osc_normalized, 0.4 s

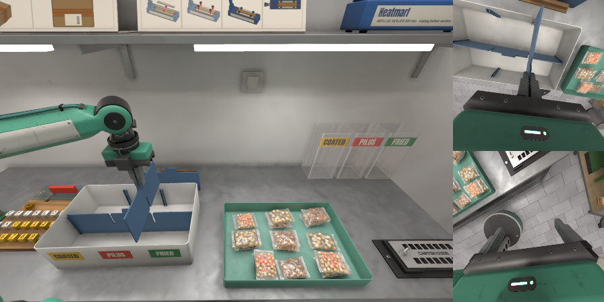R 338 -470 1129, 15 -1 -99, 0 -100 1, 110. L 437 386 1062, 0 0 -100, 32 -95 0, 3. Base. Head 17 34. Camera 137 26 1438, 79 24 -57, 29 -96 0

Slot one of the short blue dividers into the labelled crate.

[0.000, 0.000, 0.000, 0.000, 0.000, 0.000, -1.00, 0.001, 0.004, -0.147, 0.000, 0.000, 0.000, 1.00, 0.000, 0.000, 0.000, 0.000, 0.000]
